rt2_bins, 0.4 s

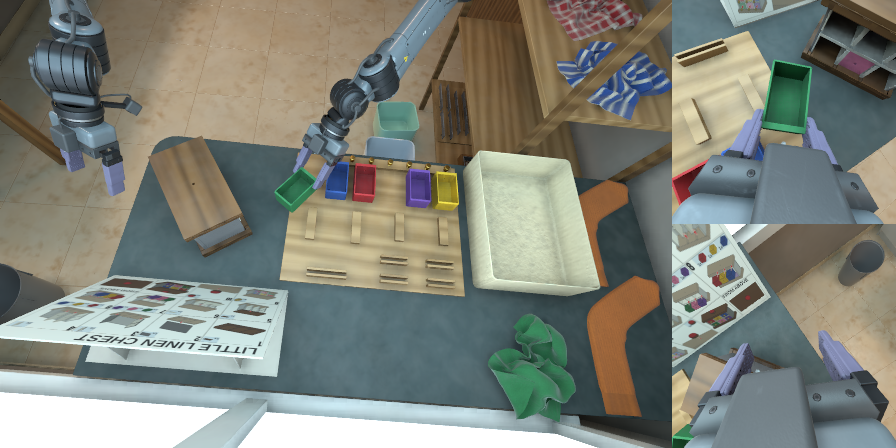R 385 -375 219, 36 -31 -88, -65 -76 0, 94. L 382 51 101, 39 -51 -77, -80 -60 -1, 57. Base. Camera 792 -10 796, -36 14 -92, 20 98 7

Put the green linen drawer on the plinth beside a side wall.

0 128 128 128 128 128 128 0 137 66 102 128 128 70 107 128 128 128
